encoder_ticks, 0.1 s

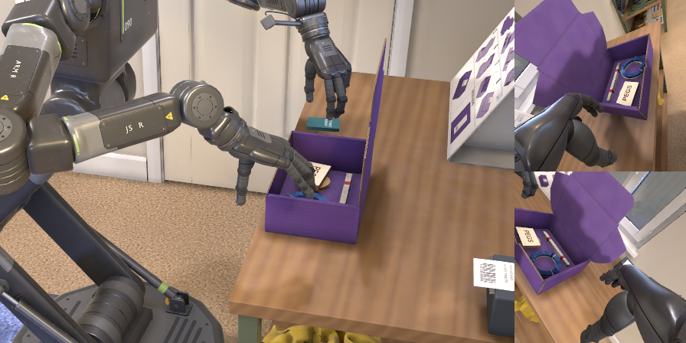R joints 21 73 -26 127 56 -52 23, 427 -269 913, 12 6 -99, 90 42 14, 95, tips 15 -8 124, 21 102 126, 4 102 126, -13 102 121, -28 100 105. L joints 44 50 -48 119 58 -68 10, 435 153 880, 0 1 -100, -70 71 1, 71, tips 15 -4 125, 24 -90 125, 7 -90 126, -9 -40 66, -21 -39 59. Torso joints 290. Base. Camera 678 -1459 1662, -20 84 -50, 97 24 2
2285,2875,1752,3497,2689,1457,2312,95,15,-8,124,21,102,126,4,102,126,-13,102,121,-28,100,105,2549,2618,1498,3407,2709,1274,2160,71,15,-4,125,24,-90,125,7,-90,126,-9,-40,66,-21,-39,59,290,0,0,2048

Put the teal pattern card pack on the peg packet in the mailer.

2285,2875,1752,3497,2689,1456,2312,95,15,-8,124,21,102,126,4,102,125,-12,102,121,-28,101,105,2545,2675,1513,3372,2850,1319,1972,72,15,-4,125,24,-89,125,7,-89,126,-9,-40,66,-21,-39,59,290,0,0,2048
